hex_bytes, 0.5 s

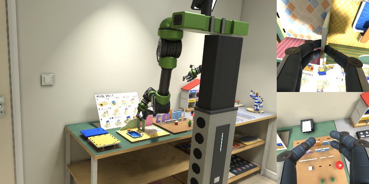R 446 265 2090, -37 61 70, 88 -2 48, 29, tips 0 -24 146, 12 22 147, -12 22 147. L 56 570 1806, -3 96 28, -84 13 -52, 0, tips 0 9 144, 12 -7 146, -12 -8 146. Base. Camera 680, 1 19 98, 100 -5 0

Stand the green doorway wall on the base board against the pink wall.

78F83589B7C0756834C4D8008008008008008008008008007FE805818800800800FFF800800800800800800800800800800800800
